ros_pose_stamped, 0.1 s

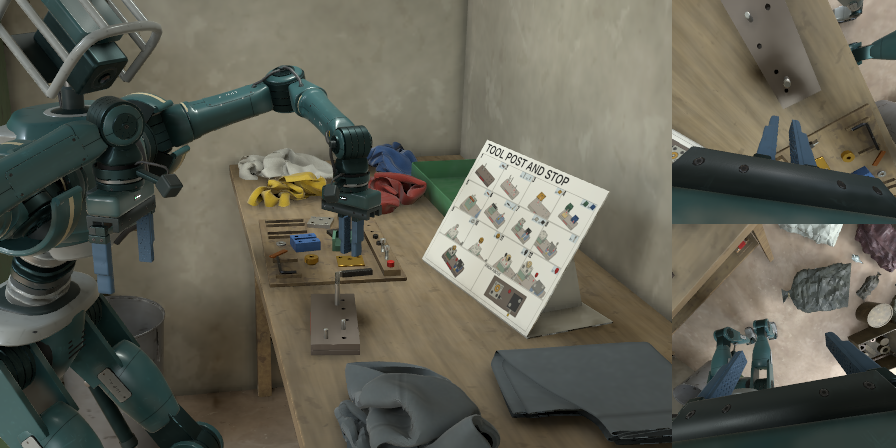R 289 -331 1059, 0 0 -100, 0 -100 0, 110. L 488 185 922, 0 0 -100, -90 43 -1, 16. Base. Camera 857 -1369 1519, -24 92 -32, 97 25 0
right_pose: {position: {x: 0.2894, y: -0.3311, z: 1.0588}, orientation: {x: -1.000, y: 0.000, z: 0.000, w: 0.001}}
right_gripper: {position: 0.1100}
left_pose: {position: {x: 0.4881, y: 0.1852, z: 0.9217}, orientation: {x: -0.535, y: 0.845, z: -0.002, w: 0.001}}
left_gripper: {position: 0.0163}
base: {forward: 0.0000, left: 0.0000, turn_left: 0.000}

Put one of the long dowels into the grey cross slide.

right_pose: {position: {x: 0.2895, y: -0.3311, z: 1.0588}, orientation: {x: -1.000, y: 0.000, z: 0.000, w: 0.000}}
left_pose: {position: {x: 0.4788, y: 0.2472, z: 0.9208}, orientation: {x: -0.561, y: 0.828, z: 0.000, w: 0.003}}
base: {forward: -0.0001, left: -0.0001, turn_left: 0.000}
